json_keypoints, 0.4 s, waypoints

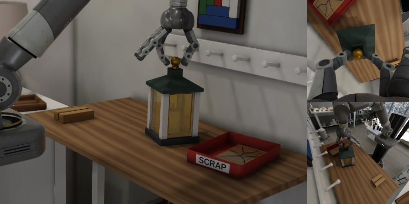R 700 1 281, 0 -1 -100, -85 52 -1, 39, tips 0 -32 176, 30 124 157, 0 30 178, -30 125 157. Camera -472 -1190 561, 65 72 -25, 75 -66 4
{"arm": {"points": [699.5, 1.4, 401.0, 725.0, -14.7, 281.2, 674.8, 16.1, 280.8], "thumb": [0.0, -32.3, 175.9], "index": [30.3, 124.4, 157.0], "middle": [0.0, 29.9, 178.0], "ring": [-30.3, 124.6, 156.8]}}

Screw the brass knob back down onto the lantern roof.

{"arm": {"points": [699.6, 2.0, 401.1, 721.1, -13.2, 281.3, 678.8, 15.4, 280.9], "thumb": [0.0, -27.8, 175.9], "index": [30.3, 124.2, 157.2], "middle": [0.0, 25.4, 178.0], "ring": [-30.3, 124.3, 156.8]}}
